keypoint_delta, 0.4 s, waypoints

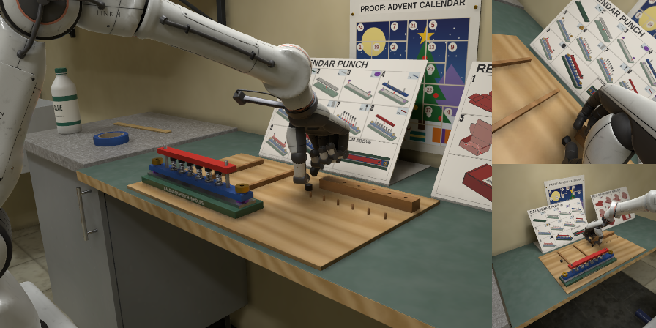R 125 338 1011, 2 100 3, 52 -4 86, 13, tips 24 42 155, 24 91 157, 9 62 105, -14 57 93, -31 56 84. Base. Camera 1229, -1 28 96, 100 5 0

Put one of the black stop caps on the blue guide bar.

R500523500497501497502501505t500500500i500500500m500500500r500500500l500500500 B500500500
